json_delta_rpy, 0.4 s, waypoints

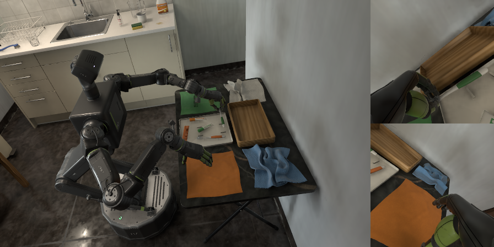R 495 -287 125, 0 0 -100, 100 0 0, 96, tips 15 -12 123, 21 106 124, 4 106 125, -13 107 122, -28 104 102. L 635 149 59, 21 1 -98, -98 -6 -21, 6, tips 15 -37 124, 24 -57 126, 6 -58 125, -10 -43 56, -22 -42 51. Base. Camera 575 -1039 1029, -10 74 -66, 99 0 -15

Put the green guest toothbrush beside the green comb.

{"right": {"position": {"x": -0.1, "y": 0.6, "z": 0.3}, "rotation": {"roll": -0.1, "pitch": -0.1, "yaw": 0.0}}, "left": {"position": {"x": -77.1, "y": 132.7, "z": 9.0}, "rotation": {"roll": 0.2, "pitch": 0.5, "yaw": -2.8}, "grip": 0.00, "thumb": {"thumb_x": 1.1, "thumb_y": -10.7, "thumb_z": -3.5}, "index": {"index_x": -2.0, "index_y": 7.0, "index_z": -3.0}, "middle": {"middle_x": -0.5, "middle_y": 5.5, "middle_z": -1.6}, "ring": {"ring_x": -0.3, "ring_y": 0.6, "ring_z": 0.2}, "little": {"little_x": 0.7, "little_y": 0.8, "little_z": 0.5}}}
